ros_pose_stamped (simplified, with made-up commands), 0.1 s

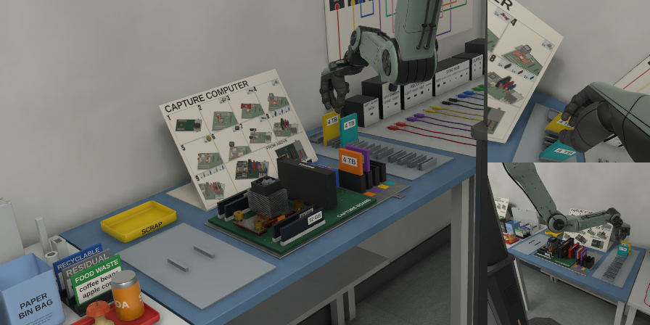R 654 -319 947, 14 -4 -99, 95 -29 14, 17, tips 20 38 149, 31 74 150, 8 74 150, -13 48 80. Base. Camera -603 1010 1493, 74 -57 -36, -64 -76 -11
pose: {position: {x: 0.6545, y: -0.3189, z: 0.9469}, orientation: {x: 0.801, y: 0.594, z: 0.046, w: 0.056}}
gripper: {position: 0.0170}
thumb: {thumb_x: 0.0196, thumb_y: 0.0382, thumb_z: 0.1486}
index: {index_x: 0.0309, index_y: 0.0743, index_z: 0.1495}
middle: {middle_x: 0.0080, middle_y: 0.0742, middle_z: 0.1497}
ring: {ring_x: -0.0134, ring_y: 0.0482, ring_z: 0.0798}
base: {forward: 0.0000, left: 0.0000, turn_left: 0.000}

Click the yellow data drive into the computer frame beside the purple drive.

pose: {position: {x: 0.6817, y: -0.3386, z: 0.9487}, orientation: {x: 0.754, y: 0.652, z: 0.053, w: 0.055}}
gripper: {position: 0.0172}
thumb: {thumb_x: 0.0195, thumb_y: 0.0380, thumb_z: 0.1487}
middle: {middle_x: 0.0076, middle_y: 0.0747, middle_z: 0.1504}
ring: {ring_x: -0.0134, ring_y: 0.0482, ring_z: 0.0799}
base: {forward: -0.0002, left: 0.0000, turn_left: 0.000}
